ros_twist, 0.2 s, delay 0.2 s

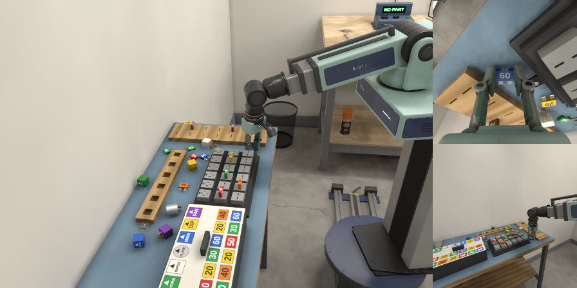R 551 1 837, 4 -7 -100, 80 59 -1, 28. Base. Camera 674 1113 1588, 0 -84 -54, -100 3 -6

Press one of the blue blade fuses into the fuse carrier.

twist: {linear: {x: 0.039, y: 0.070, z: 0.179}, angular: {x: -0.06, y: -0.36, z: 0.22}}
gripper: {position: 0.000}
cmd_vel: {linear: {x: 0.000, y: 0.000}, angular: {z: 0.00}}
